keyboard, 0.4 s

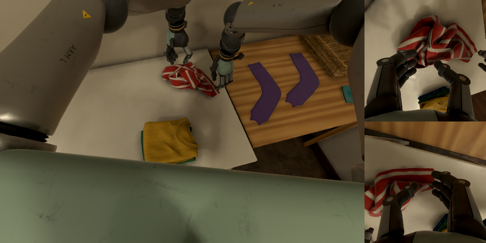R 165 598 493, -3 100 -1, 52 1 -85, 27, tips 0 -23 145, 23 21 147, 0 22 147, -23 22 147. L -14 546 578, 5 100 -4, 91 -6 -41, 37, tips 0 28 145, 23 -26 146, 0 -27 146, -23 -27 146. Base. Head 6 64. Camera 1488, 0 90 43, 100 0 0

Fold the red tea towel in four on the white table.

R> a1 f20 w1 x1 L> d8 f14 s1 k4 l9 x10 thumb 0 -5 -1 index 0 1 0 middle 0 2 0 ring 0 3 0
